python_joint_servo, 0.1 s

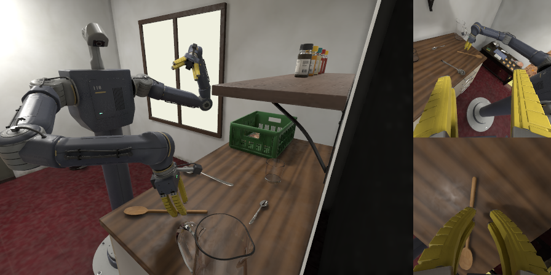R joints 78 27 -80 72 -124 92 -22, 736 -135 58, 11 23 -97, 63 -77 -11, 27. L joints 49 55 24 132 -98 121 -2, 343 315 457, 39 -80 -46, -69 -58 43, 110. Camera 1106 -471 502, -57 73 -37, 79 62 0
right.servo_j([1.356, 0.464, -1.401, 1.259, -2.164, 1.598, -0.386])
right.gripper.move(0.027)
left.servo_j([0.858, 0.953, 0.420, 2.305, -1.715, 2.117, -0.028])
left.gripper.move(0.110)

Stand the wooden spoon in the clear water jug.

right.servo_j([1.413, 0.277, -1.510, 1.011, -2.179, 1.693, -0.456])
right.gripper.move(0.026)
left.servo_j([0.857, 0.952, 0.423, 2.306, -1.714, 2.117, -0.027])
